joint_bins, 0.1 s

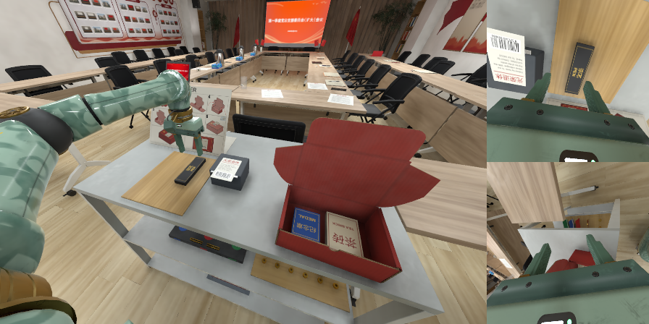R joints 112 74 -80 114 113 -95 -31, 554 -348 193, 46 10 -88, -87 -16 -47, 69. L joints 114 63 -92 84 133 -117 69, 562 421 127, 0 -2 -100, -14 99 -2, 64. Torso joints 188. Base. Head 26 38. Camera 214 38 452, 70 35 -62, 44 -90 0

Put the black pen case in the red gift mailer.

128 128 128 128 128 128 128 160 121 129 130 122 121 135 117 147 128 128 128 128 128 128
